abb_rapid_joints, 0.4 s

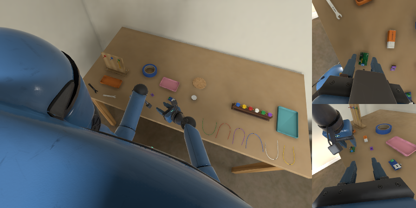R joints -39 8 70 55 -35 112, 442 210 91, 27 82 -50, 95 -31 0, 46. L joints 18 -3 92 -17 -74 53, 427 392 43, 14 34 -93, 92 -38 0, 46. Torso joints 798. Camera 84 33 904, 39 24 -89, 52 -85 0
T_ROB_R: MoveAbsJ [-38.8,7.6,70.0,55.0,-35.2,112.5], vmax, fine, tool0;
T_ROB_R: g_MoveTo 45.6;
T_ROB_L: MoveAbsJ [17.6,-3.5,91.6,-17.2,-74.5,52.6], vmax, fine, tool0;
T_ROB_L: g_MoveTo 46.0;
Set_torso [797.9];

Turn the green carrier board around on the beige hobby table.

T_ROB_R: MoveAbsJ [-38.8,7.5,70.1,55.1,-35.1,112.4], vmax, fine, tool0;
T_ROB_L: MoveAbsJ [20.1,-1.0,88.9,-16.7,-73.5,50.3], vmax, fine, tool0;
